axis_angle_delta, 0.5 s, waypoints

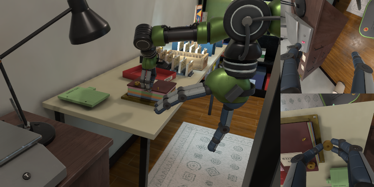R 332 -309 904, 0 0 -100, 37 93 0, 18, tips 0 -18 144, 12 18 146, -12 16 146. L 232 219 1027, 59 -1 -81, -81 0 -59, 126, tips 0 75 145, 12 -74 147, -12 -74 147. Base. Camera 306 674 1286, 6 -92 -39, -100 -8 3

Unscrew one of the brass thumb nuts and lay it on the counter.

right position: 4.2 6.2 -6.5; rotation: 0.99 -0.11 0.03 0.4; gripper: 0.3; thumb: 0.0 0.7 -0.2; index: 0.0 -1.0 -0.4; middle: 0.0 -0.7 -0.2
left position: 0.1 0.0 0.0
base: 0.0 0.0 0.0
